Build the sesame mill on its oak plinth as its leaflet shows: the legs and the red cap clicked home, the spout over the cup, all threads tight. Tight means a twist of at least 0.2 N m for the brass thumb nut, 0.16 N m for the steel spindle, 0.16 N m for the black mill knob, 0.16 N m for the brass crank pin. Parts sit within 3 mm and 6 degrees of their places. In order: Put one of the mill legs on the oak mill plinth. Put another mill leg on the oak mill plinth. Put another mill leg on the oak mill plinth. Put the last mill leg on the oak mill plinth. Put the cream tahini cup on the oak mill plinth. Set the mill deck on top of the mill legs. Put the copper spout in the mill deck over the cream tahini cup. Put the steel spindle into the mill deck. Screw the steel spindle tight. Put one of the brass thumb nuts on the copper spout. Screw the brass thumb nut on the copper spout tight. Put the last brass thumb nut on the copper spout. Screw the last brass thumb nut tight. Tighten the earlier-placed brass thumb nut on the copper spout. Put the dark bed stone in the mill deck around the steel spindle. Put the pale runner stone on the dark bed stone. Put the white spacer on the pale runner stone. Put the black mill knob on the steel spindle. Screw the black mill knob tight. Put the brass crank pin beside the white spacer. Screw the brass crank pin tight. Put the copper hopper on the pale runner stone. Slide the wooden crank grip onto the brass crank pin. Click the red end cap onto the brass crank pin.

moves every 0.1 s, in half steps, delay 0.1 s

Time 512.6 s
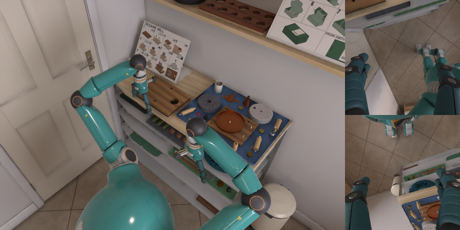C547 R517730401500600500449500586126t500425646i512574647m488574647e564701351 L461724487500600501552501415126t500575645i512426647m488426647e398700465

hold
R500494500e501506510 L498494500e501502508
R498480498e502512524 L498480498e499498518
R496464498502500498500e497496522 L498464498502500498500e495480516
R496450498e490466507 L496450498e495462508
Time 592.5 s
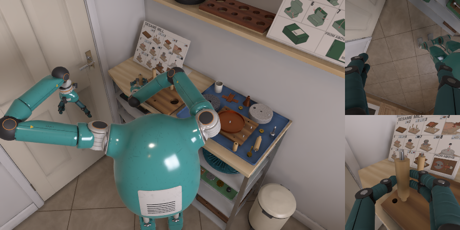C547 R444768582504516599600500496019t500483645i512519646m488518646e502710520 L376737482500600500598500478126t500575645i512426647m488426647e346687414

R483528509510500499500
R500518506
Rt500526487m500476490
R502500502
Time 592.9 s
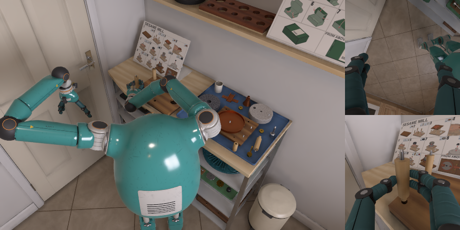C547 R439773583503508600600500497019t500483645i512519646m488518646e493719515 L376737482500600500598500478126t500575645i512426647m488426647e346687414

hold
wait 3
R500498502
hold
hold
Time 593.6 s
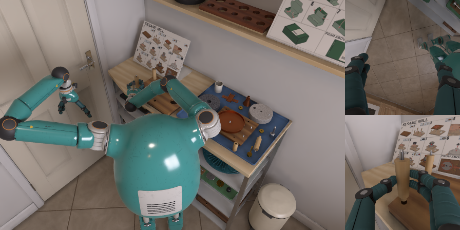C547 R439773584503508600600500497019t500483645i512518646m488518646e493719516 L376737482500600500598500478126t500575645i512426647m488426647e346687414

hold
R500502500
R500506500500500498500
R500510498
R500512498
R500512500
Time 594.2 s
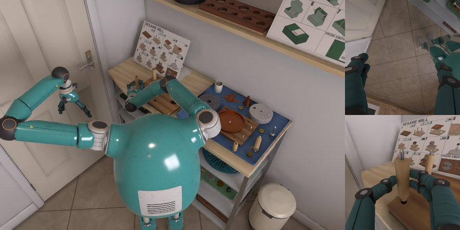C547 R440774584503508600600499497019t500483645i512518646m488518646e493720515 L376737482500600500598500478126t500575645i512426647m488426647e346687414

R500512500
R500512500
R500512500
R500510500
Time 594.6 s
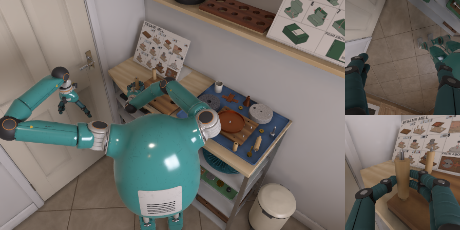C547 R439776584503508600600499497019t500483645i512518646m488518646e493722515 L376737482500600500598500478126t500575645i512426647m488426647e346687414

R502512500
R502512500
R500510500
R500506502
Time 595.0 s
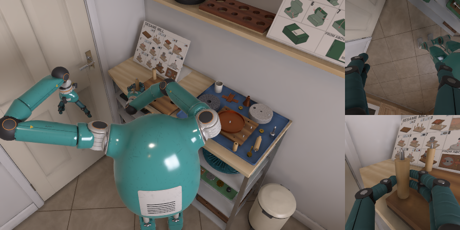C547 R440779583503508600600499497019t500482645i512518646m488518646e492724515 L376737482500600500598500478126t500575645i512426647m488426647e346687414

R500506500
R500500500
hold
hold
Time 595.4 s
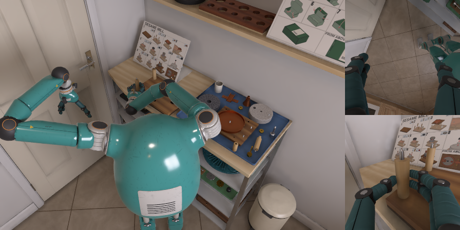C547 R440779584503508600600499497019t500482645i512518646m488518646e492724515 L376737482500600500598500478126t500575645i512426647m488426647e346687414

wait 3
R500502500
R500508500
R500514500
R500518500
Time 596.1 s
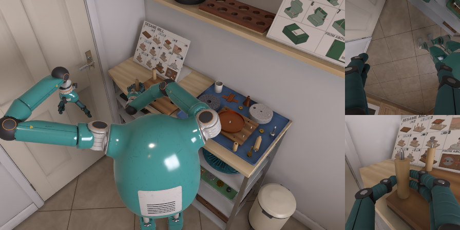C547 R440779584503508600600499497019t500482645i512518646m488518646e492724515 L376737482500600500598500478126t500575645i512426647m488426647e346687414

R500520500
R500522500
hold
R502522500t500527486i500478491m500478491
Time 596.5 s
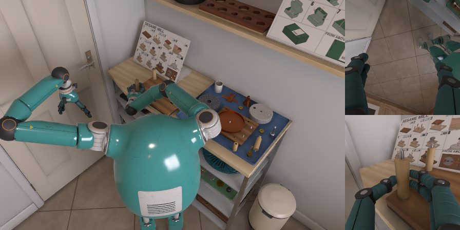C547 R439779584503507600600499497019t500483645i512518646m488518646e492726514 L376737482500600500598500478126t500575645i512426647m488426647e346687414

hold
hold
hold
Rt500516494i500488496m500487496
R502518500t500502500i500499500m500499500
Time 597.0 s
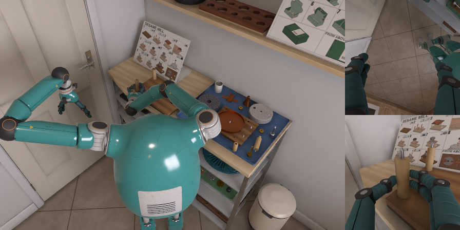C547 R439780584503506600600499497019t500483645i512518646m488518646e492726514 L376737482500600500598500478126t500575645i512426647m488426647e346687414

R502514500t500499500i500501500m500501500
R502502500t500498500i500503500m500503500
R502482500t500497499i500504500m500504500
R500468500t500494500i500506500m500506500
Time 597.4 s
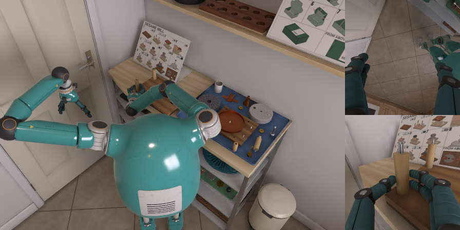C547 R440782584503509600600499497023t500480646i512520646m488520647e492726514 L376737483500600500598500478126t500575645i512426647m488426647e346687414

R500450500t500493500
R500432500m500504500
R500420502t500497500
R502416500498500500500i500501500
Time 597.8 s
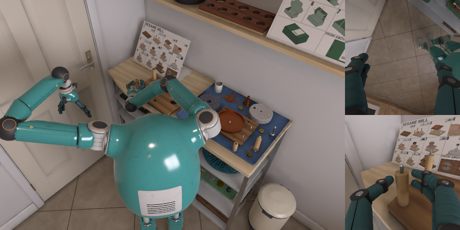C547 R440771584503508600600499497035t500473645i512525646m488525647e494717516 L376737482500600500598500478126t500575645i512426647m488426647e346687414

R510424497492502501500
R520440493484506501500
R537466488472510502500
R553488483460514503500
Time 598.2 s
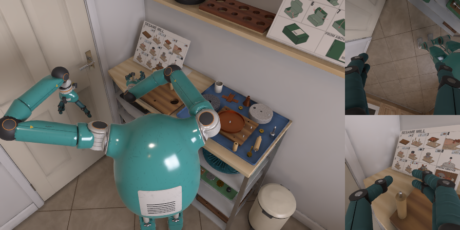C547 R442755583505514599600499495037t500472645i512526646m488526647e499703517 L376737482500600500598500478126t500575645i512426647m488426647e346687414

R563502480454520505500
R567508478452522507500
R567510478450526509500
R569510478453528511500
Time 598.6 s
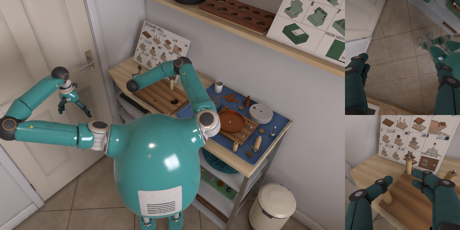C547 R455755578516544588598499482037t500472645i512526646m488526647e512694521 L376737482500600500598500478126t500575645i512426647m488426647e346687414

R571512477453530515500
R573514477455532517500
R575512477455536519500
R579514477457538523500e573502507
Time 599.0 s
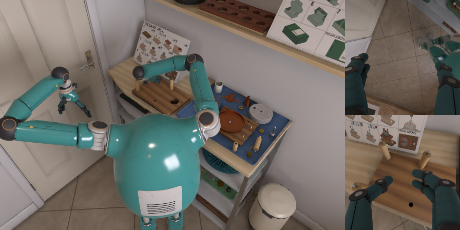C547 R470758572526573563592500461037t500472645i512526646m488526647e525693523 L376737482500600500598500478126t500575645i512426647m488426647e346687414

R585514475460542527500
R590516472460544529500
R598516470462548532500
R604520469466554536500
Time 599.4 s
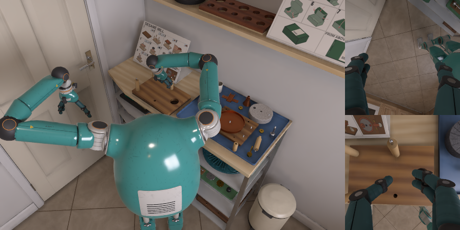C547 R488761566524593529576501435037t500472645i512526646m488526647e544694524 L376737482500600500598500478126t500575645i512426647m488426647e346687414

R610520467470558536500
R612520465476562536500
R612522461484564533500
R612522461490564531500
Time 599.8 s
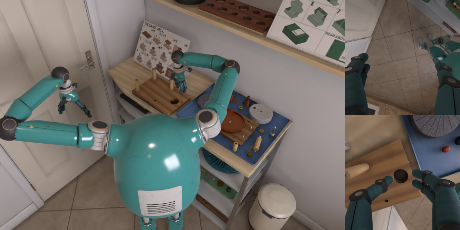C547 R510765558503600502542501409037t500472645i512526646m488526647e572699517 L376737482500600500598500478126t500575645i512426647m488426647e346687414

R610522459493566522500e610500409
R610520459497568514500e592494406
R608520459499568508500e576488405
R608524459498568502500e564492408
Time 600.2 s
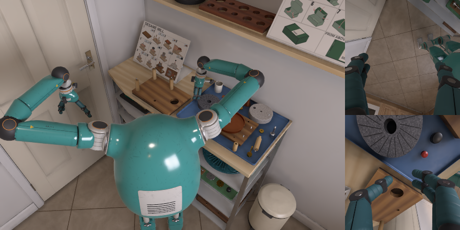C547 R534770549486599501494500400037t500472645i512526646m488526647e596700498 L376737482500600501598500478126t500575645i512426647m488426647e346687414

R604520461500568500500e552494410
R596520464500564500500e541492419
R572512473500548500500
R547508483500532498500
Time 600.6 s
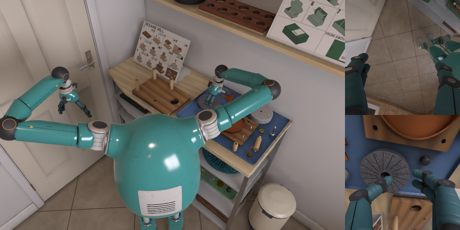C547 R556774541486599508447500415037t500472645i512526646m488526647e608698478 L376737482500600500598500478126t500575645i512426647m488426647e346687414

R522504493500516498500
hold
R500502500
hold
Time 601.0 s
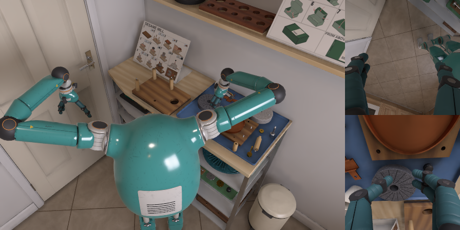C547 R562775539488599510435500424037t500472645i512526646m488526647e610697473 L376737482500600500598500478126t500575645i512426647m488426647e346687414

R500500500
hold
hold
R498500500
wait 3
B499501496
B495505483
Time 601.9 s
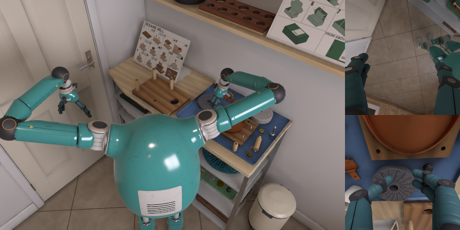C547 R562775539488599510435500424037t500472645i512526646m488526647e610697473 L376737482500600500598500478126t500575645i512426647m488426647e346687414

B489510465
B485515449
B482518440
R498498498 B482519437
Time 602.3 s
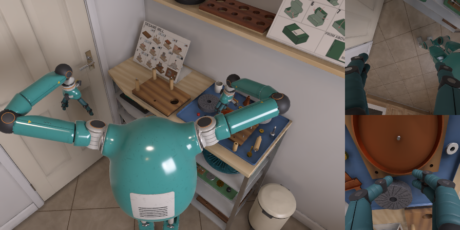C547 R570775523489599511427500432037t500472645i512526646m488526647e610697457 L379737488500600500594500467126t500575645i512426647m488426647e342687422

B483518441
B486515452
B491509468
hold
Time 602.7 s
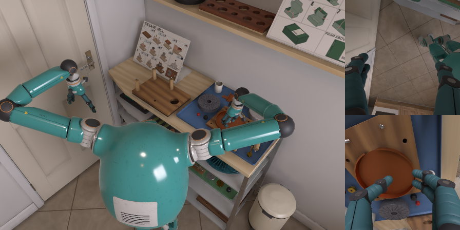C547 R576775500491599513417500445037t500472645i512526646m488526647e605697426 L382737496500600500588500452126t500575645i512426647m488426647e335687438

hold
hold
hold
hold
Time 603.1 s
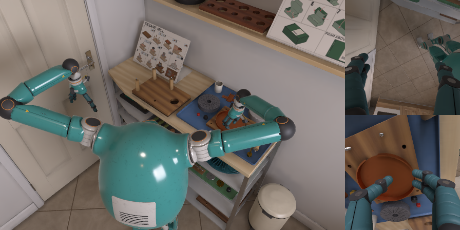C547 R577776499491599513416500446037t500472645i512526646m488526647e605697422 L383737497500600500587500451126t500575645i512426647m488426647e335687440

hold
hold
hold
R513500489500512500500
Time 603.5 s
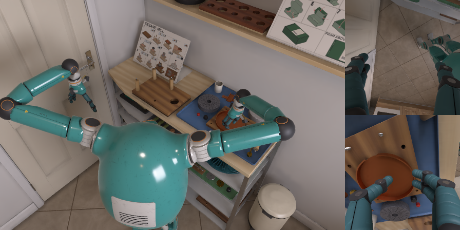C547 R577775499491599513416500446037t500472645i512526646m488526647e605697422 L383737497500600500587500451126t500575645i512426647m488426647e335687440

R531500476500528500500
R559502454500550500500
R580504439500568500500
R594506428500580500500
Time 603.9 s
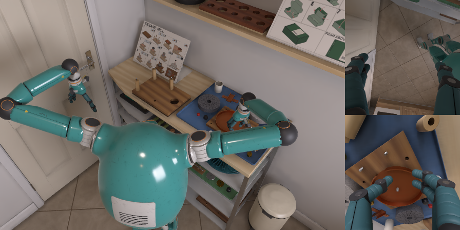C547 R586776492495599515405500470037t500472645i512526646m488526647e604696415 L383737497500600500587500451126t500575645i512426647m488426647e335687440

R597508426500584500500
R592514432500578500500
R577518443500566500500
R552520463500544500500
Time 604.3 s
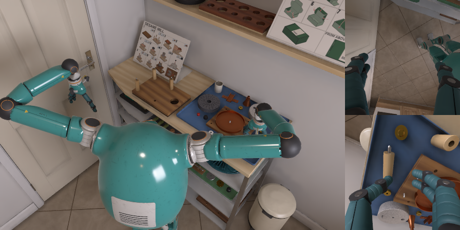C547 R606778477503599515404499528037t500472645i512526646m488526647e601693399 L383737497500600500587500451126t500575645i512426647m488426647e335687440

R529518480500524500500
R510510493
R502504498
hold
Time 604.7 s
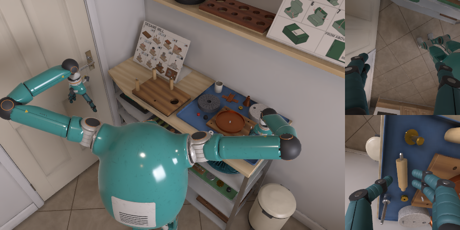C547 R611781473506599515410499543037t500472645i512526646m488526647e600692397 L383737497500600500587500451126t500575645i512426647m488426647e335687440

hold
R500510500
R500520500500502500500
R500534500
R500542502
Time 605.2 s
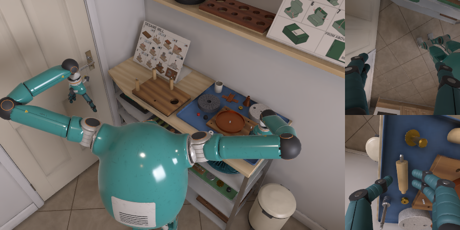C547 R611784473506599514410499544037t500472645i512526646m488526647e600692397 L383737497500600500587500451126t500575645i512426647m488426647e335687440

R500536500
R500524500
hold
R500504500
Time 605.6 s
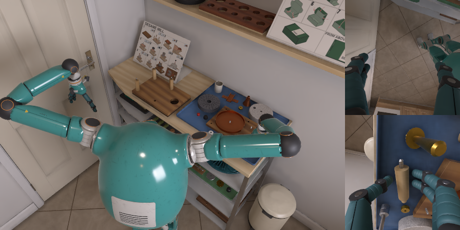C547 R611791473506599514410499544037t500472645i512526646m488526647e602694401 L383737497500600500587500451126t500575645i512426647m488426647e335687440

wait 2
Rt500505500i500495500m500495500
hold
Rm500495500
Rt500505500i500495500m500495500
